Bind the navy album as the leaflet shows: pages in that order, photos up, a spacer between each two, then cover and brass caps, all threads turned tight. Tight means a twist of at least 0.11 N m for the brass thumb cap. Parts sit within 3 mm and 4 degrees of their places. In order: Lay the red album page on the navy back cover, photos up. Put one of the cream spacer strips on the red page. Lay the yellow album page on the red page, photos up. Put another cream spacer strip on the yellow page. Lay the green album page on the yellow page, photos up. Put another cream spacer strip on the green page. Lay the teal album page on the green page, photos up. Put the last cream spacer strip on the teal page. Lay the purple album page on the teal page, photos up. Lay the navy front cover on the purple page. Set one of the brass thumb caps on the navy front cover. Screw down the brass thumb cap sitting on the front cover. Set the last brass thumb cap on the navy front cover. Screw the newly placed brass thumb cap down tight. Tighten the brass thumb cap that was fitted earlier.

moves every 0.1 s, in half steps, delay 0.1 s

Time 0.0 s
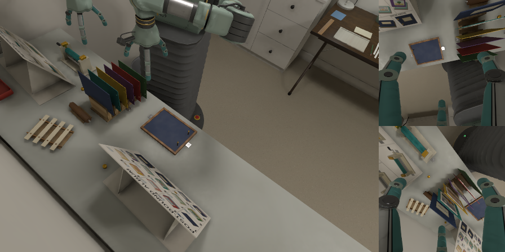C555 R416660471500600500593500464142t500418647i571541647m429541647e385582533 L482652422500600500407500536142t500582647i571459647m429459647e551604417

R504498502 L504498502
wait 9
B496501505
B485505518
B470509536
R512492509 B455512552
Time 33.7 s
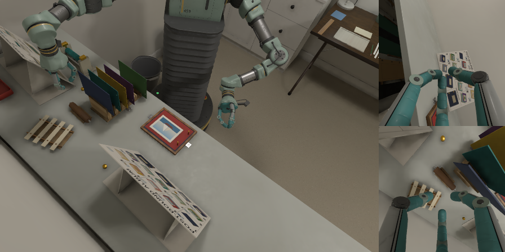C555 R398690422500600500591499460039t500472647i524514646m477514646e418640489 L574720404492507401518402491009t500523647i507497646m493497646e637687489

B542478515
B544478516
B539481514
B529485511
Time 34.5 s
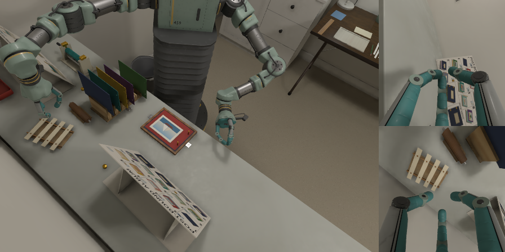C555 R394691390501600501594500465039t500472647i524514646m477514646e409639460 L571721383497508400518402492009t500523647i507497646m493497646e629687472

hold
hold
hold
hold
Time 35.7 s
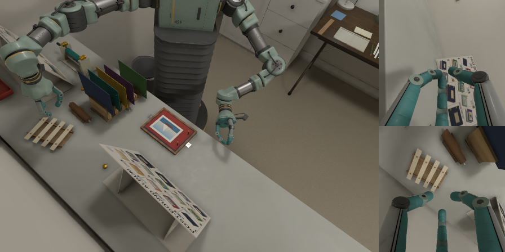C555 R394691390501600501594500465039t500472647i524514646m477514646e410640459 L571721383497508400518402492009t500523647i507497646m493497646e629687472

R502554506
R502580504
R500606504
R500620502
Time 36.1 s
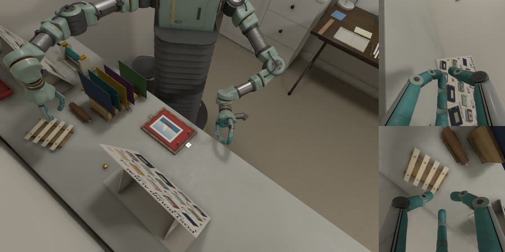C555 R394700391501600501594500465039t500472647i524514646m477514646e409643460 L571721383497508400518402492009t500523647i507497646m493497646e629687472

R500622504498502502500
R500614504
R502592504
R500568504
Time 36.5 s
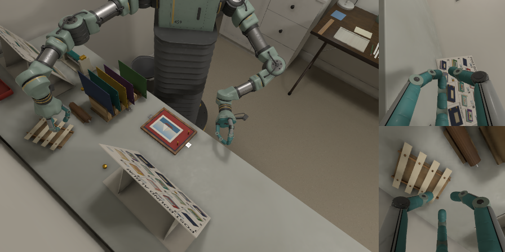C555 R394718390500600500593500464039t500472647i524514646m477514646e409654460 L571721383497508400518402492009t500523647i507497646m493497646e629687472

R502540504
hold
hold
hold
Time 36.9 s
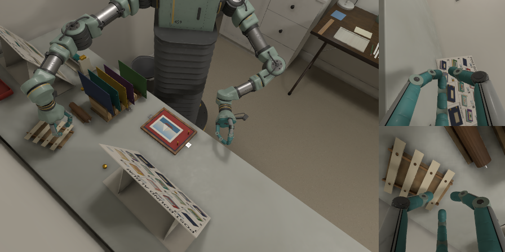C555 R393726390500600500593500464039t500472647i524514646m477514646e411659459 L571721383497508400518402492009t500523647i507497646m493497646e629687472

hold
hold
hold
R504494506
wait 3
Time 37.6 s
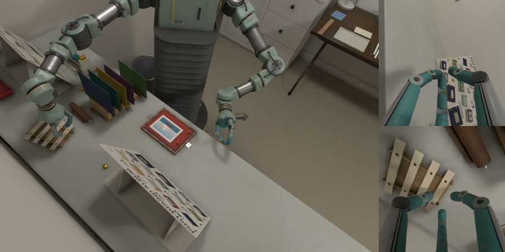C555 R393726391500600500593500464039t500472647i524514646m477514646e410659459 L571721383497508400518402492009t500523647i507497646m493497646e629687472

hold
R504494502
R502494498500500498500
R502494492
R501496488
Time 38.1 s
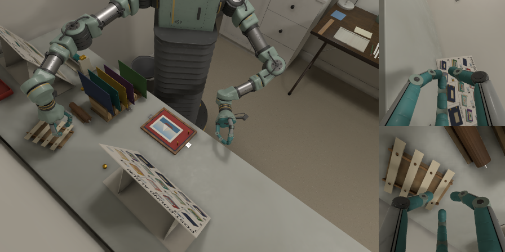C555 R393725390500600500593500464039t500472647i524514646m477514646e411659459 L571721383497508400518402492009t500523647i507497646m493497646e629687472

R501500488
R500500494500500502500e599496443
R504500500e582496456
Re553498474
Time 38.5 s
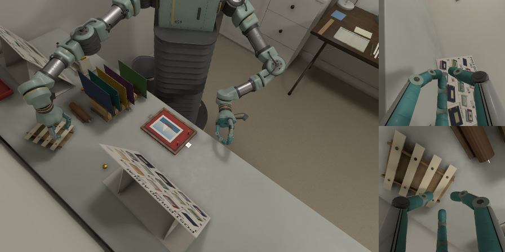C555 R393726387501600500593499464039t500472647i524514646m477514646e421658452 L571721383497508400518402492009t500523647i507497646m493497646e629687472

hold
hold
hold
hold
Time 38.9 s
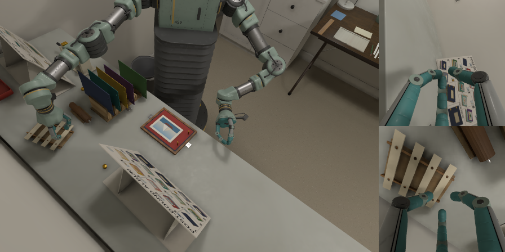C555 R393726387500600500593500464039t500472647i524514646m477514646e428658449 L571721383497508400518402492009t500523647i507497646m493497646e629687472

R504504508e486508509
R504510510e473514515
Re473514515
hold
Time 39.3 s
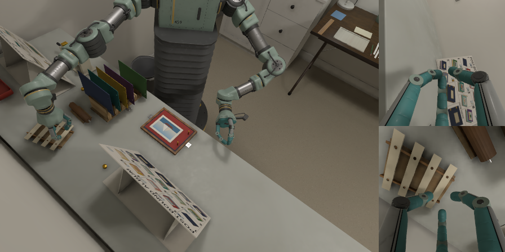C555 R393727387500600500593500464039t500472647i524514646m477514646e426658449 L571721383497508400518402492009t500523647i507497646m493497646e629687472

hold
hold
R506496508
hold
hold
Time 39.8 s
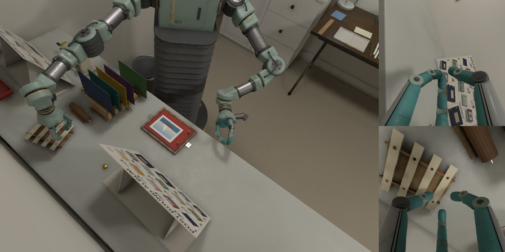C555 R393728387500600500593500464039t500472647i524514646m477514646e424660451 L571721383497508400518402492009t500523647i507497646m493497646e629687472

hold
Re494502504
R501496512 B501499501
R497496520500502500500 B502499504
R493496528500504500500 B503498507
R490498538500506500500 B504497509
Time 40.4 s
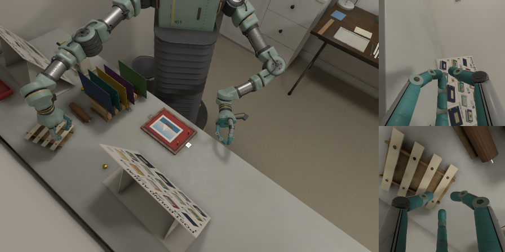C555 R393728387500600500594500465039t500472647i524514646m477514646e421660452 L571721383498508400518402492009t500523647i507497646m493497646e629687472

R486496543 B505495510
R484496549500506500500 B506495512
R482496549500506500500 B506495513
R482496549500506500500 B506495513
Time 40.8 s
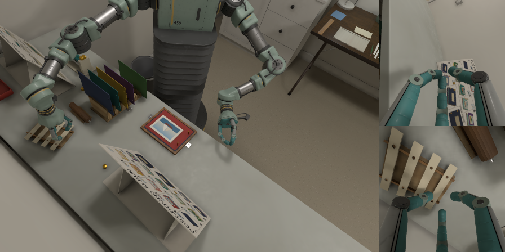C555 R393728387500600500594500465039t500472647i524514646m477514646e409661456 L574721383501508400519402492009t500523647i507497646m493497646e629687474

R482496547500506500500 B506495512
R484496545500506500500 B505496511
R486496537 B504497509
R490496532500504500500 B503497506
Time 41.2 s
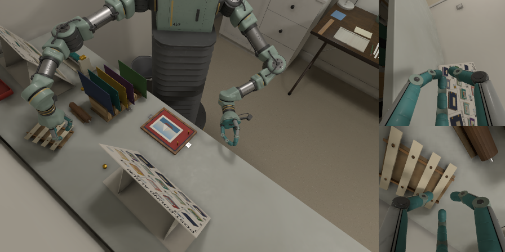C555 R394728387500600500594501465039t500472647i524514646m477514646e401661457 L578721382504508400519402493009t500523647i507497646m493497646e630687475

R493494522 B502498503
hold
hold
hold
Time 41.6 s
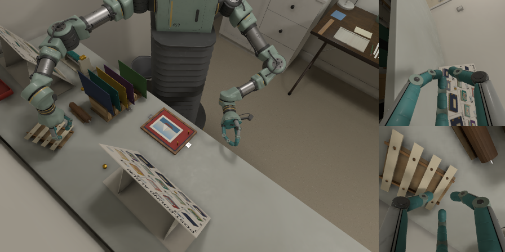C555 R393728388500600500593501464039t500472647i524514646m477514646e398661458 L579721382505508400519402493009t500523647i507497646m493497646e630687475

hold
hold
R502504502
R502510502
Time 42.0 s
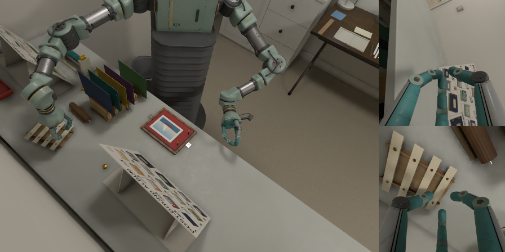C555 R393728388500600500593500464039t500472647i524514646m477514646e398661458 L579721382505508400519402493009t500523647i507497646m493497646e630687475

R502524500
R500532500
R500538500
R500538500
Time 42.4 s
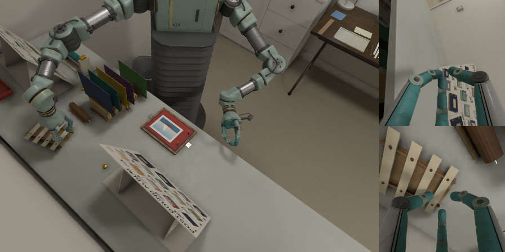C555 R393732388500600500593500464039t500472647i524514646m477514646e399662458 L579721382505508400519402493009t500523647i507497646m493497646e630687475

R502532500498500500500
R502522502
hold
hold
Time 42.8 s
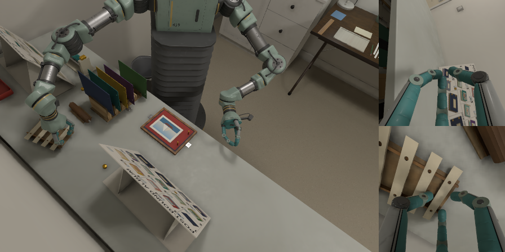C555 R393737387500600500593500464039t500472647i524514646m477514646e400665457 L579721382505508400519402493009t500523647i507497646m493497646e630687475

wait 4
R502498502
hold
hold
R502496502
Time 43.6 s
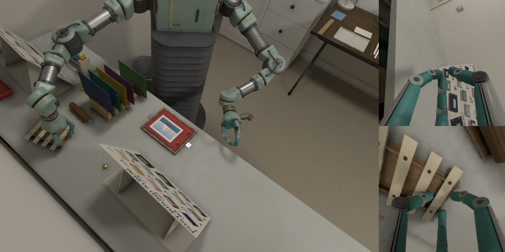C555 R393738387500600500593500464039t500472647i524514646m477514646e400666457 L579721382505508400519402493009t500523647i507497646m493497646e630687475

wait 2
Rt500504500i497498501m502498501
Rt500505500m503497501
Rt500505500i496497500
Rt500505500i495497500m505497500
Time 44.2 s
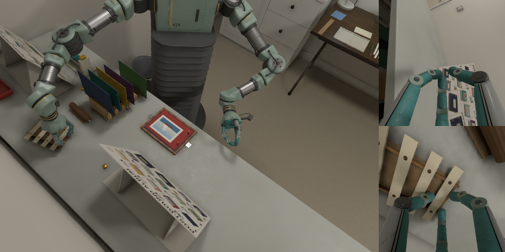C555 R393738387500600500593500464034t500476647i522513647m478512647e400666457 L579721382505508400519402493009t500523647i507497646m493497646e630687475

Rt500505500i495497500m506497500
Rt500505500i495497500
Rt500505500i495497500m505497500
Rt500501500i495497500m506496500
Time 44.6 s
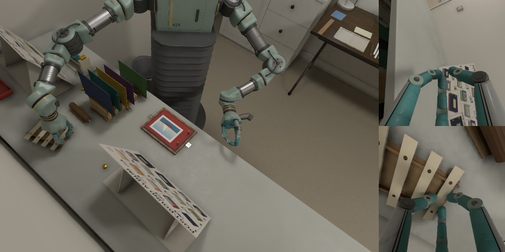C555 R393738387500600500593500464022t500481647i516510647m483510647e400666457 L579721382505508400519402493009t500523647i507497646m493497646e630687475

Rt500499499i495497499m506496499
Ri499499499m507496499
Rm507496499
Rm506496499
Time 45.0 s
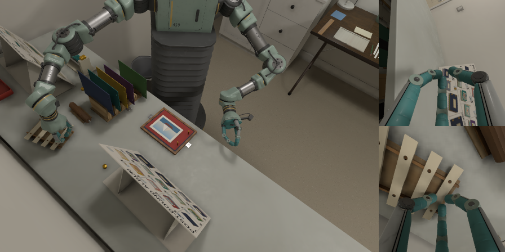C555 R393738387500600500593500464016t500480646i513508646m489507647e400666457 L579721382505508400519402493009t500523647i507497646m493497646e630687475

Rm506496499
Ri499499500m502498499
Rt500504499i494496497m506496496
Rt500508497i489493494m510493493
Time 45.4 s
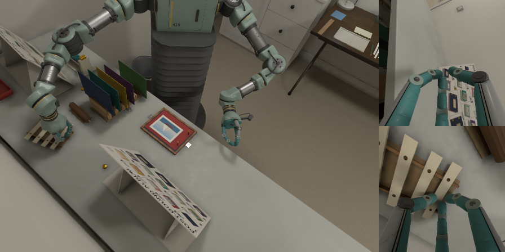C555 R393738387500600500593500464013t500480646i514508646m494504647e400666457 L579721382505508400519402493009t500523647i507497646m493497646e630687475

Rt500511496i487492493m513491491
Rm511491492
Ri492496496
hold
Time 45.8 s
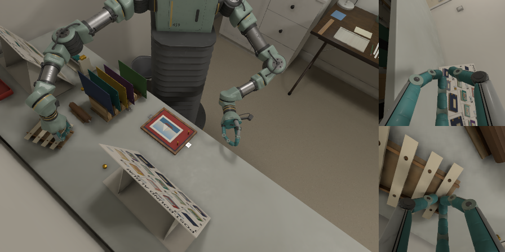C555 R392738387500600500593500464004t500483646i506500642m497506646e400666457 L579721382505508400519402493009t500523647i507497646m493497646e630687475

Rt500508496i495501498
hold
hold
R504490502
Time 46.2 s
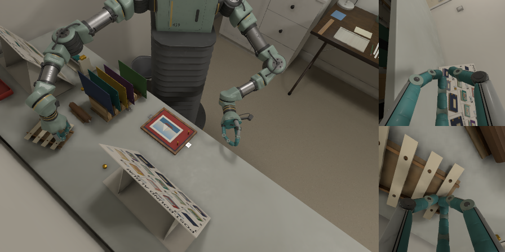C555 R392738387500600500593500464003t500484645i504498641m497507646e400666457 L579721382505508400519402493009t500523647i507497646m493497646e630687475

R504480502
R512464497502502500500
R524450491502504502500
R549440480506510504500
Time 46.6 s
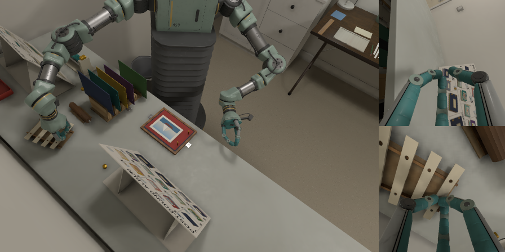C555 R393735387500600500593500464003t500484645i504498641m498508645e400665457 L579721382505508400519402493009t500523647i507497646m493497646e630687475

R573436473508514506500
R601436471510518508500
R621440472510520510500
R637450482510520510500
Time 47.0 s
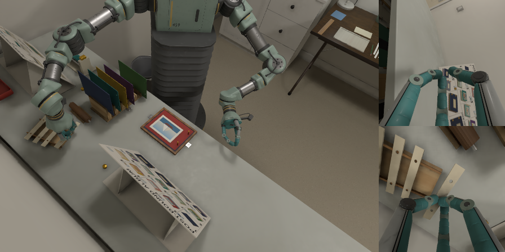C555 R402727383498600503591504458003t500484645i504498641m498508645e404661452 L579721382505508400519402493009t500523647i507497646m493497646e630687475

R645458493508518508500
R648468505508518506500
R650476513506516506500
R651482519504514504500
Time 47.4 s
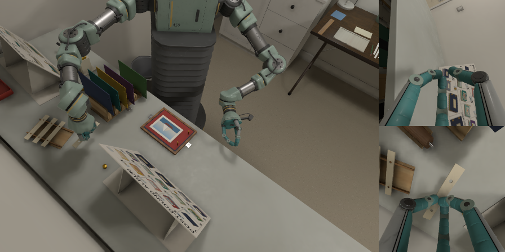C555 R426720381493599509585511449003t500484645i504498641m498508645e412657446 L579721382505508400519402493009t500523647i507497646m493497646e630687475

R651488523502512502500
R651492527500510502500
R649496531500510500500
R649498533498508500500
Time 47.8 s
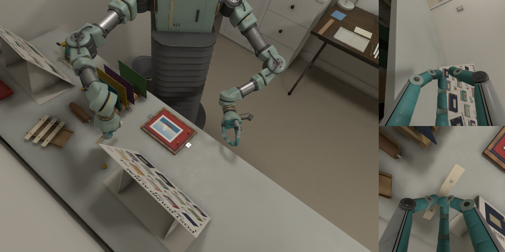C555 R449719384492599511581513443003t500484645i504498641m498508645e419657441 L579721382505508400519402493009t500523647i507497646m493497646e630687475

R649500533498508498500
R649502531496506498500
R649504531496506496500
R649504527494504496500
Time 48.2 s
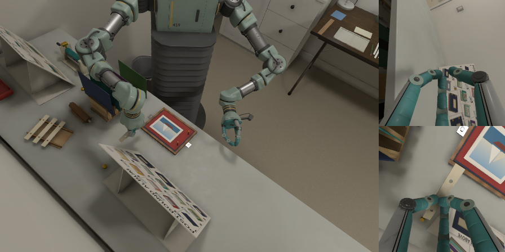C555 R469719388492599510579512440003t500484645i504498641m498508645e428660437 L579721382505508400519402493009t500523647i507497646m493497646e630687475

R649504525494504496500
R649504521492504494500
R649504519492502494500
R647504515492502494500
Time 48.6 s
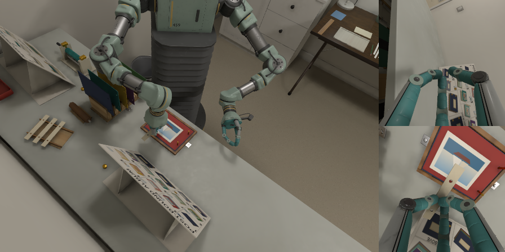C555 R495720392495600507578508438003t500484645i504498641m498508645e441663433 L579721382505508400519402493009t500523647i507497646m493497646e630687475

R646504511492500492500
R634508506492500492500
R616514504492500494500
R584522502492500496500
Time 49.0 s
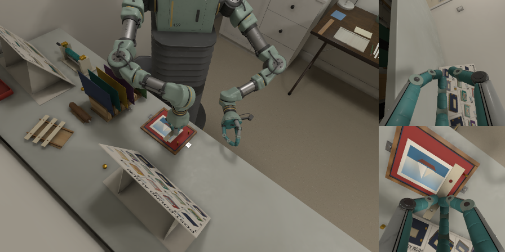C555 R517721393498600503578503437003t500484645i504498641m498508645e457666431 L580721382505508400519402493009t500523647i507497646m493497646e630687475

R556528503
R528528501e536530508
R512524501498500498500e522526507
hold
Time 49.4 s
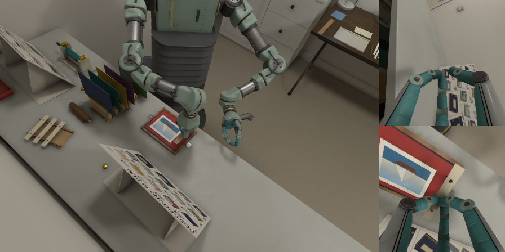C555 R526726393500600500578500437003t500484645i504498641m498508645e467669432 L580721382505508400519402493009t500523647i507497646m493497646e630687475

hold
R498500502
hold
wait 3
R494498502
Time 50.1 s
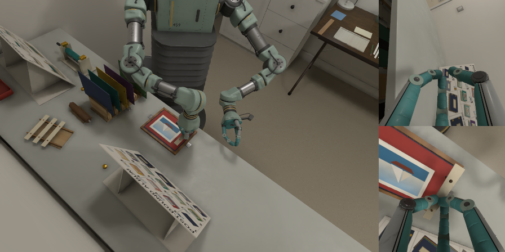C555 R527728393500600500578500437003t500484645i504498641m498508645e468671432 L580721382505508400519402493009t500523647i507497646m493497646e630687475

hold
R494498502
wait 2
R496500502
hold
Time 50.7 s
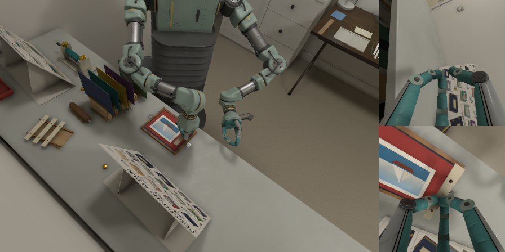C555 R526728393500600500578500437003t500484645i504498641m498508645e467671432 L580721382505508400519402493009t500523647i507497646m493497646e630687475

R492504500
R492504500
R492504500502500498500
R494504500
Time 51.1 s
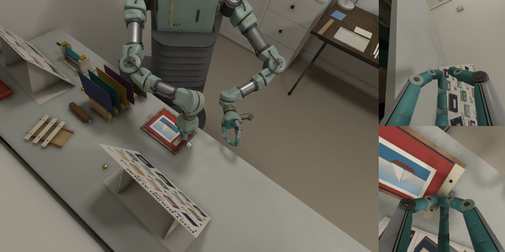C555 R525729392500600500578500437003t500484645i504498641m498508645e467671433 L580721382505508400519402493009t500523647i507497646m493497646e630687475

hold
hold
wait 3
R498498502500498500500
R498502500
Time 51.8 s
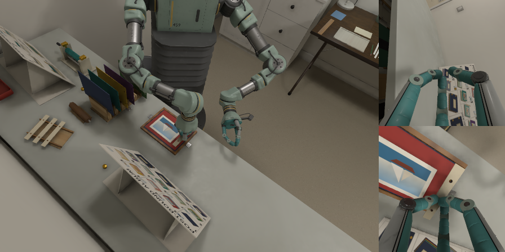C555 R525729392501600501578500437003t500484645i504498641m498508645e467672433 L580721382505508400519402493009t500523647i507497646m493497646e630687475

R498506500
R498508502
R498510502
R498510502
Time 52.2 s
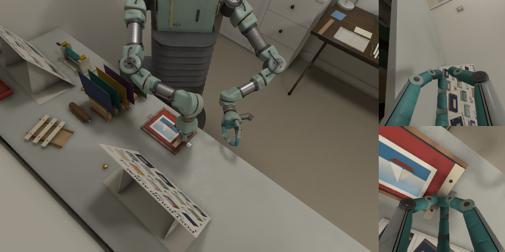C555 R525731392501600501578500438003t500484645i504498641m498508645e467672433 L580721382505508400519402493009t500523647i507497646m493497646e630687475

R498512502
R498512502
R498512502
R498498502
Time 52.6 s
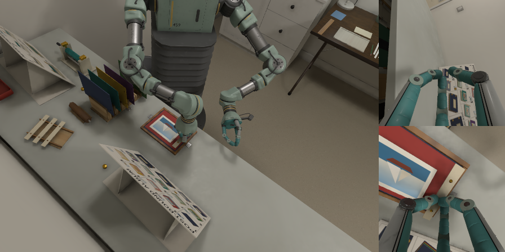C555 R525732392501600501578500438003t500484645i504498641m498508645e467673433 L580721382505508400519402493009t500523647i507497646m493497646e630687475

hold
R498496502
hold
hold
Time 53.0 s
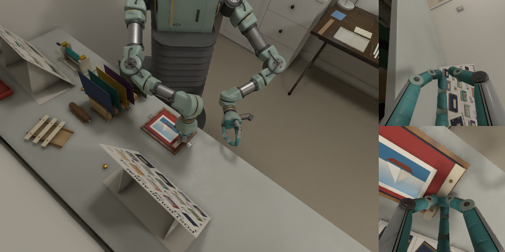C555 R525732392501600501578500438003t500484645i504498641m498508645e467673433 L580722382505508400519402493009t500523647i507497646m493497646e630687475

hold
Ri497502499m510490492
Rt500504498i501504501m504493495
Rt500496500i511510504m492501499
Rt500489501i519514506m480505501
